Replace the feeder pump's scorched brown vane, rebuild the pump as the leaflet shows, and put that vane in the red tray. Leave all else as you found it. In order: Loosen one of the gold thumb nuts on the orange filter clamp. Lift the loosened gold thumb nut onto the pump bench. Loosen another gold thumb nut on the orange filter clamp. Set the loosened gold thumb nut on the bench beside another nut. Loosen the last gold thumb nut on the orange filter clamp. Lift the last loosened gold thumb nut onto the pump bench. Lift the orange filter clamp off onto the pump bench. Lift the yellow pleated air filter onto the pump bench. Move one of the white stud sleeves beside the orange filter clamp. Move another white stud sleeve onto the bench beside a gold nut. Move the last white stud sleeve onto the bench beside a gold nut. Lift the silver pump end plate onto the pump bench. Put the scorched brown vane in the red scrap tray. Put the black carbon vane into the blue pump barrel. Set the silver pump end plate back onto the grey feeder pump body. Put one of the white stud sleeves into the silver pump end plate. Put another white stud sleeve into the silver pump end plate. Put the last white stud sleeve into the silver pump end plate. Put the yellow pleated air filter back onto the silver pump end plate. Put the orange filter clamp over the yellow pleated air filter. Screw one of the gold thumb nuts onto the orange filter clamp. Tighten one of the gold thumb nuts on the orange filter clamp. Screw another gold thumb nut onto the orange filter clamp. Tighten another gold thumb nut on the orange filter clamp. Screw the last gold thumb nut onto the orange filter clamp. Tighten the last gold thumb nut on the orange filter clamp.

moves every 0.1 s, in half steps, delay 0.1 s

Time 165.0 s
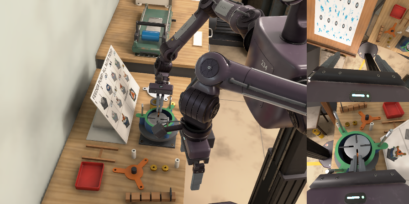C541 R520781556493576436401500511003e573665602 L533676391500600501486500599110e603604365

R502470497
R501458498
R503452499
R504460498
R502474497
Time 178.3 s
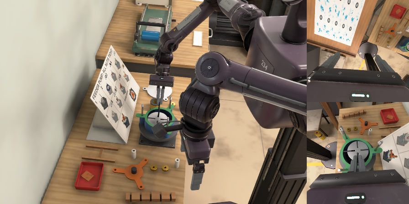C541 R520769556493576436401500511003e579659605 L533676391500600501486500599110e603604365

R501496496
hold
R502498497
hold
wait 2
R504500498
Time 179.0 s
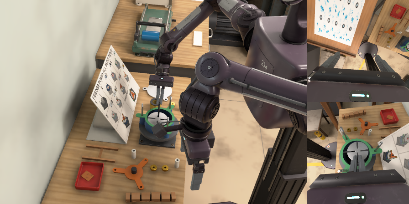C541 R519769556493576436401500511003e579659605 L533676391500600501486500599110e603604365

R504504498502500501500
R504508498
R503510499
R501510498
hold
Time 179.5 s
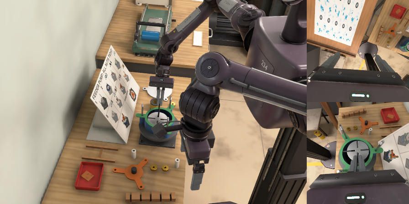C541 R520771556493577436401500511003e578660605 L533676391500600501486499599110e603604365

hold
hold
hold
R502510501
R503522502e478506493
R503528502
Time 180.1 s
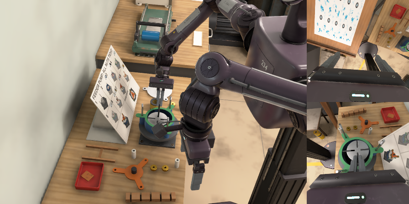C541 R520773556493577436401500511003e577660604 L533676391500600501486500599110e603604365

R502528501
R503526502
R503520502
R503514499
R503510499
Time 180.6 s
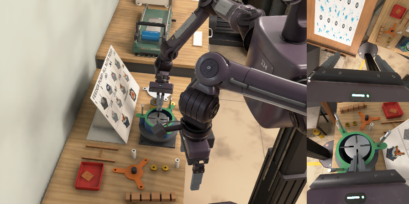C541 R520780557493577436401500511003e572663602 L533676391500600501486500599110e603604365

hold
hold
R503500499500500500514
R503500499500500500506
hold
hold
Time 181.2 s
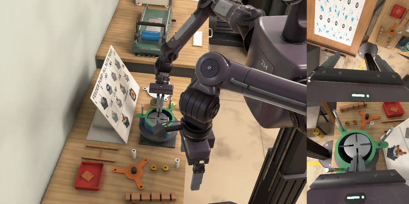C541 R520782557493577436401500511006e572664602 L533676391500600501486499599110e603604365

R500498500
hold
hold
hold
hold
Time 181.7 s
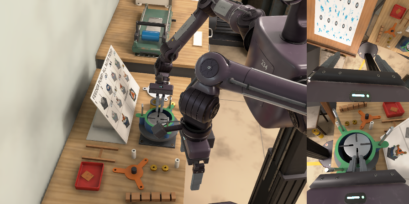C541 R520782557493577436401500511009e572664602 L533676391500600501486500599110e603604365

R503488499
R503478499
R501474498
R504476498
R502484497
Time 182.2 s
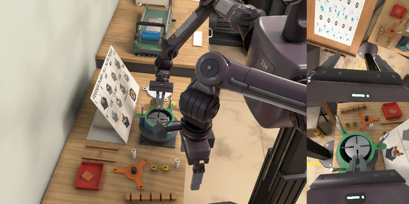C541 R520778557493577436401500511009e574662603 L533676391500600501486500599110e603604365

R501492498
hold
hold
hold
R503480499500500500539
R503458499
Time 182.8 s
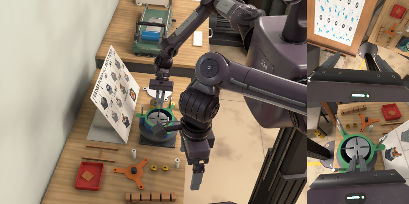C541 R520776557493577436401500511009e575661603 L533676391500600501486500599110e603604365

R503434507500502500500
R502420516503506499500
R502432537508520498500
R500454562517536497500
R497482587524556489500
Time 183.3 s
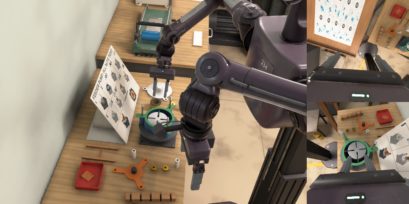C541 R520760561488579439402500519046e587654607 L533676391500600501486500599110e603604365

R498506604529570486500e547488505
R501524611528572483500e528500502
R502536609525572481500
R504546603523572477500
R507552598519570474500
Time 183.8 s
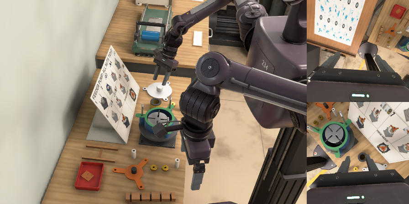C541 R519763590473593474432501573048e598651608 L533676391500600501486500599110e603604365

R509556595515566474500
R511562592510564473500
R511568582507558476500
R511572574504552476500
R508574560502540482500
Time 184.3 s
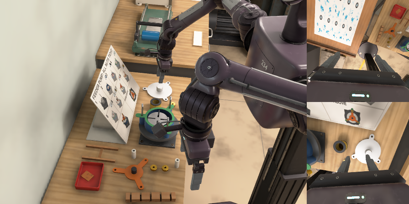C541 R521780616490599498489501599048e581657606 L533676391500600501486500599110e603604365

R507572543501526488500
R506554523502512494500
R504534508501504498500
R503514499
R504502498
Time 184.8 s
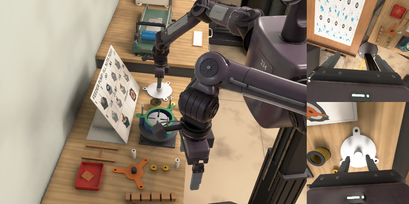C541 R522797627501600500511500599048e565671598 L533676391500600501486500599110e603604365

hold
R501498498
hold
hold
R501516498
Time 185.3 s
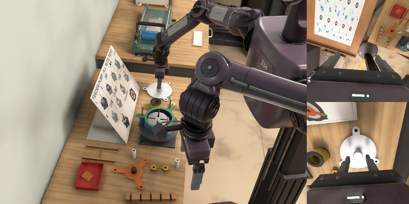C541 R522797627500600500511500599048e565671597 L533676391500600500486500599110e603604365

R503534499502500501500
R504536498
R501526498
R501512498
hold
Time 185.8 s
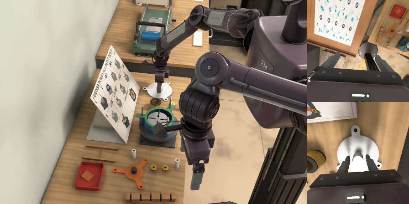C541 R522805627500600500511500599048e563678593 L533676391500600501486500599110e603604365

hold
hold
hold
R501498498500500500460
R501498498500500500460
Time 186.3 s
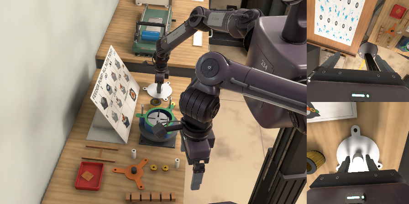C541 R522805627500600500511500599048e563679593 L533676391500600501486500599110e603604365

R504498498500500500460
R504498498500500500460
R503498499500500500466
hold
R503488499
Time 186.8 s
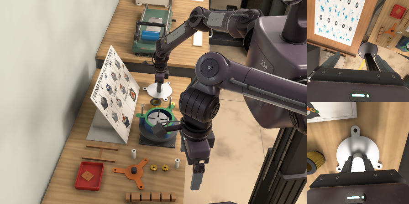C541 R522805627500600500511500599033e562679593 L533676391500600501486500599110e603604365

R503470499
R501442496
R502414489
R503400481
R503396471
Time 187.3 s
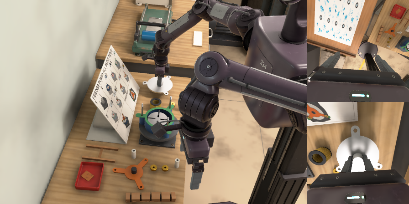C541 R522792626500600501511499599033e567668599 L533676392500600500486500599110e603604365

R500400460
R498406448
R499416437
R500424428
R499432418
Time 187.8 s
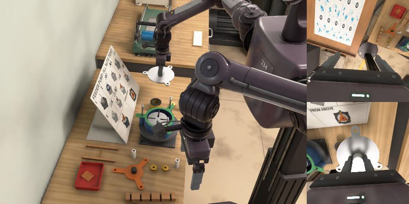C541 R522767613500600500511499599033e582656606 L533676391500600500486500599110e603604365

R500442409
R501450405
R500460402
R500470399
R499476396
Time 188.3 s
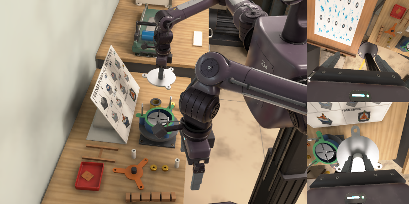C541 R521753587500600500511500599033e586654607 L533676391500600500486500599110e603604365

R499482396
R502490396e447504486
R501498397e437504482
R500506399e430506475
R501514412
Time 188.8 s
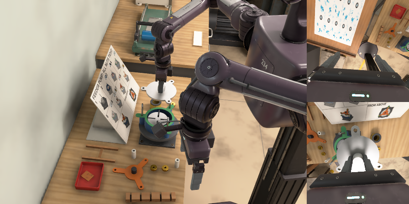C541 R521752559500600500511500599033e574655604 L533676391500600500486500599110e603604365

R503520435
R504524462
R504522486
R503514499
R503506502
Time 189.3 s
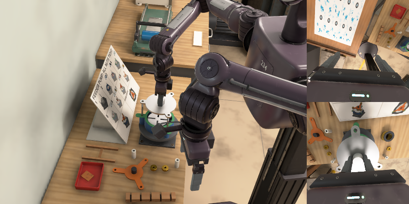C541 R521758547500600500511500599033e563658599 L533676391500600501486499599110e603604365

hold
hold
hold
R499496497500498500500
R498498499
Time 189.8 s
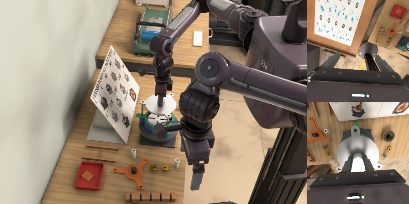C541 R521759547500600500511500599033e563658598 L533676391500600501486499599110e603604365

R500504500
R503512499
R503516499
R503516499
R503514499
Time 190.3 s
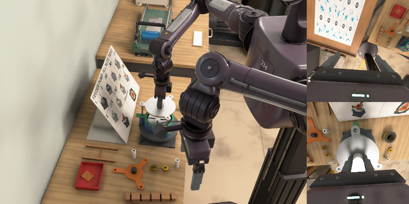C541 R520763547500600500510500599033e562659598 L533676391500600501486500599110e603604365

R503512499
hold
hold
R503500499
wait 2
R503496499
R503492499
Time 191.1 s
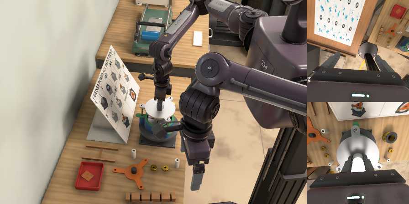C541 R520765547500600501510499599033e561660597 L533676391500600501486499599110e603604365

hold
R503494499
R504500501
R503502499
R503500499
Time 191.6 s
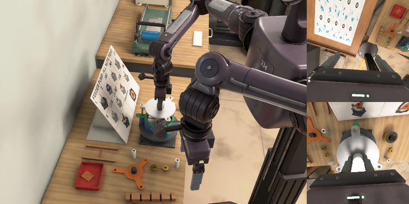C541 R520765547500600500510500599033e561660597 L533676391500600501486500599110e603604365

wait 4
R503496499
hold
hold
R503516499
R503534499
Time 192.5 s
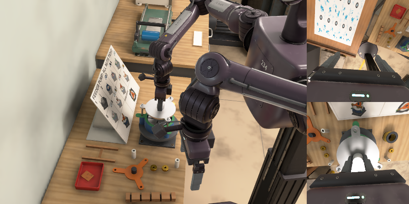C541 R520765547500600500510500599033e561660597 L533676391500600501486499599110e603604365

R503544499
R503546499
R503536499
R503518499
R503504499
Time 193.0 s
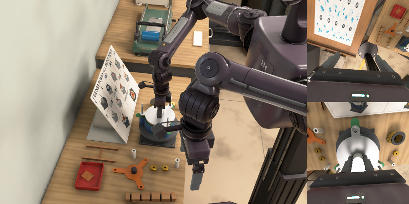C541 R520777547501600500510500599033e558664595 L533676391500600501486499599110e603604365

R503498499
hold
hold
R503498499500500500514
R503498499500500500511
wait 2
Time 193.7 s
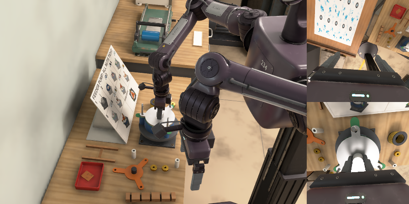C541 R521778547500600500511500599033e558665594 L533676391500600501486499599110e603604365

hold
hold
R500496500
R500482500
R503462499
R507436504
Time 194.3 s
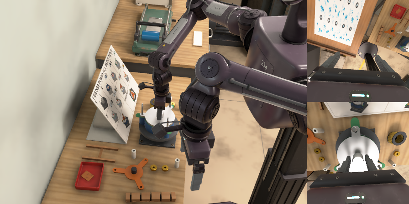C541 R520777547500600500511500599044e558664595 L533676391500600501486499599110e603604365

R511418512
R523418527
R533430544
R546452561
R554474574
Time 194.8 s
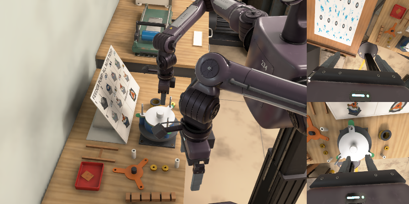C541 R525757553500600500511500599044e570657602 L533676391500600501486499599110e603604365

R560500580
R558520579
R554536574e570492510
R550550569e554494505
R546562561e531494501
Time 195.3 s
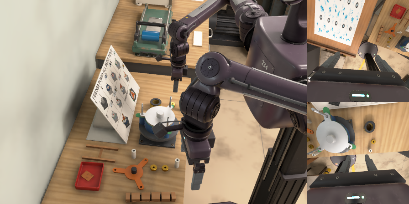C541 R540759574500600500510500599044e594653608 L533676391500600501486499599110e603604365

R540570553e507496500
R533582544
R527586535
R519584522
R511578512
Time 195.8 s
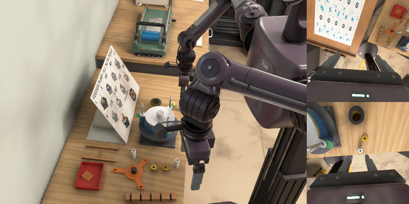C541 R549780588501600500510500599044e593653608 L533676391500600501486499599110e603604365

R508556506
R504532501
R504514498
hold
hold
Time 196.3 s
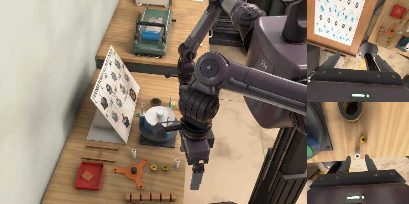C541 R551794590501600500510500599044e583658606 L533676391500600501486500599110e603604365

hold
hold
hold
hold
R501508498501502503491
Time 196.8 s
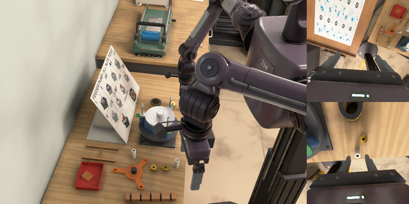C541 R551794590500600500511500599044e583658606 L533676391500600501486500599110e603604365

R501520498
R501530498500500500500
R498532499
R501524498e486520493
R501514498
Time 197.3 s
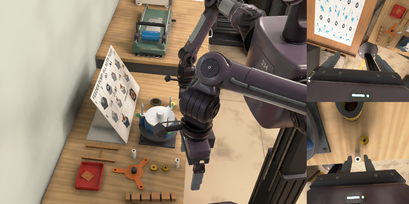C541 R551800590500600500511500599035e578661604 L533676391500600501486499599110e603604365

R503506499
R501500498
hold
hold
hold
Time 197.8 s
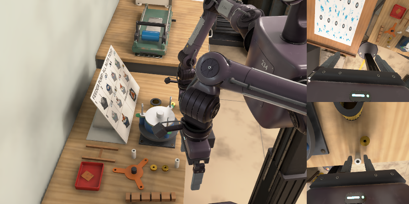C541 R551802590500600500511500599035e577663604 L533676391500600501486499599110e603604365

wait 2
R500498500
hold
R501500498
hold
R501498498
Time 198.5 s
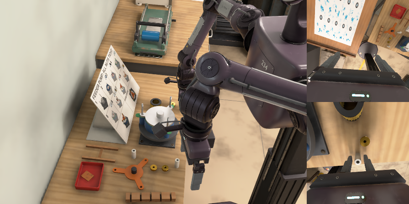C541 R550803590500600500511500599035e577663604 L533676391500600501486500599110e603604365

R501498498500500500465
hold
hold
hold
hold
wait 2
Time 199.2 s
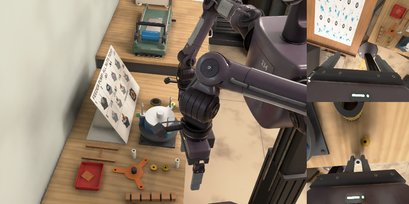C541 R550803590500600500511500599019e577663604 L533676391500600501486500599110e603604365

hold
R501488498
R501468498
R499444494
R494420487
